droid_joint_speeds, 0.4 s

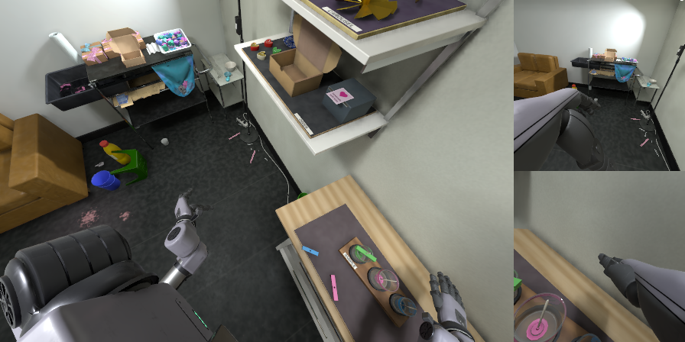R joints -2 35 91 30 -43 18, 506 -483 149, 17 11 -98, 96 -22 14, 30, tips 56 104 74, 30 143 97, 5 153 102, -20 144 97, -44 122 86. L joints -49 -7 132 -53 -56 123, 229 363 218, 62 7 -78, 11 -99 -1, 96, tips 15 12 123, 26 -105 124, 5 -106 125, -16 -106 122, -40 -102 103. Torso joints 748. Base. Camera 209 41 903, 36 30 -89, 64 -77 0

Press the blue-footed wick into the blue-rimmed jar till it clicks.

[0.17, -0.28, -0.60, 0.05, 0.36, -0.42, 0.69, 0.000, 0.000, 0.000, 0.000, 0.000, 0.000, 0.000, 0.000, 0.000, 0.000, 0.000, 0.000, 0.000, 0.000, 0.000, 0.00, -0.01, 0.00, 0.00, 0.00, 0.00, 0.00, 0.000, 0.000, 0.000, 0.000, 0.000, 0.000, 0.000, 0.000, 0.000, 0.000, 0.000, 0.000, 0.000, 0.000, 0.000, 0.000, 0.000, 0.000, 0.000]
